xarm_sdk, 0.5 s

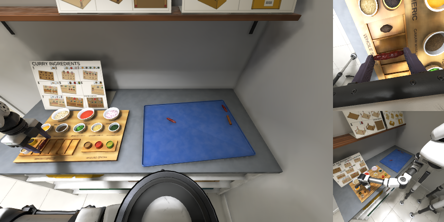R 511 581 76, -1 0 -100, 100 2 -1, 63. Base. Head 0 48. Camera 249 0 592, 67 0 -74, 0 -100 0
arm.set_servo_cartesian([510.5, 581.1, 75.9, -179.6, 0.2, 91.2])
arm.set_gripper_position(490)
base.move(0.0, 0.0, 0.0)
head.move(0.0, 47.9)

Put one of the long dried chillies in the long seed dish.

arm.set_servo_cartesian([510.5, 581.3, 75.8, -179.6, 0.2, 91.2])
arm.set_gripper_position(478)
base.move(1.6, -33.7, 0.1)
head.move(-0.1, 47.9)
